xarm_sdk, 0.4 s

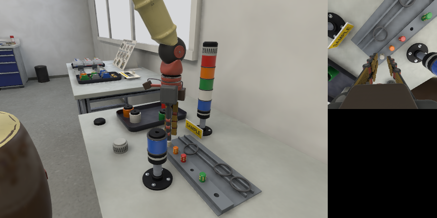R 551 -201 75, -1 1 -100, -89 -45 0, 30. Camera 93 -549 405, 71 58 -39, 63 -77 1
arm.set_servo_cartesian([550.9, -201.4, 75.4, 179.7, 0.5, -63.4])
arm.set_gripper_position(193)

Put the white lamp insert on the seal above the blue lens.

arm.set_servo_cartesian([550.5, -201.7, 73.2, 179.8, 0.5, -63.4])
